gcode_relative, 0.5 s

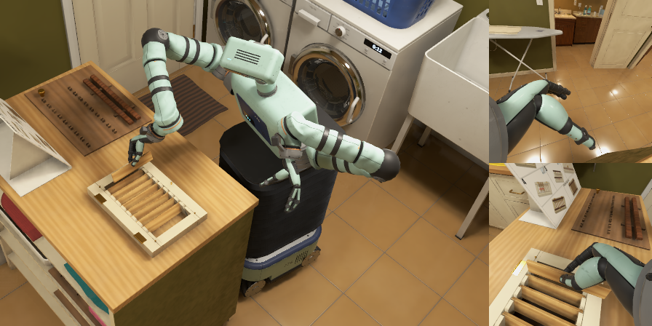R 605 -35 100, 54 38 -75, 14 -92 -36, 0, tips 13 31 104, 14 45 106, 5 37 57. L 370 399 255, 72 2 -69, 26 -93 25, 81, tips 13 10 103, 18 -89 104, 3 -89 105. Base. Camera 1101 1128 1505, -43 -52 -74, -83 55 10

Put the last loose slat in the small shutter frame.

T1 G91 G1 X-6.0 Y118.2 Z-1.9 A10.9 B2.8 C-0.3 S0.0
